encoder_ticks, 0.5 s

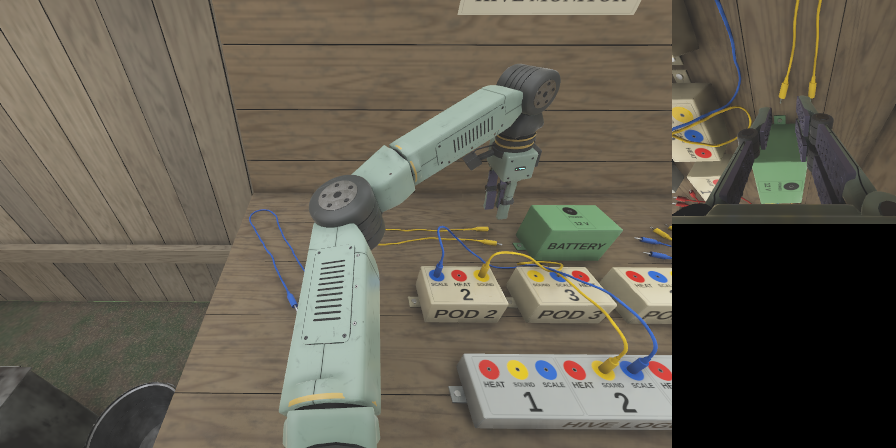R joints -2 96 69 68 89 102 -156, 756 -356 118, 2 -18 -98, 100 -2 2, 26. Torso joints 612. Base. Head 0 40. Camera 241 0 501, 76 0 -64, 0 -100 0
2021,3135,2831,2823,3066,3205,272,26,612,0,0,2048,2048,2504

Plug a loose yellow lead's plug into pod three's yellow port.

2019,3108,2850,2827,3074,3186,257,26,612,0,0,2048,2048,2504
